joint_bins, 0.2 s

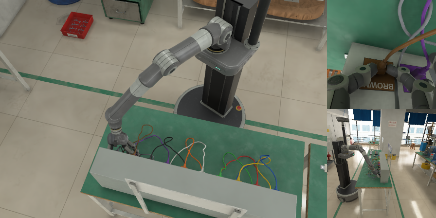R joints 6 74 -16 60 -101 -51 8, 844 -72 867, 40 35 -84, -63 78 3, 15, tips 0 -20 174, 30 98 174, 0 18 177, -30 99 175. Torso joints 877. Base. Camera 1091 555 2471, -35 -35 -87, -64 77 -5

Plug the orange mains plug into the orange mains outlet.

132 120 135 143 127 134 115 0 128 124 131 128 131 126 128 133 133 128 131 126 129 129 128 128
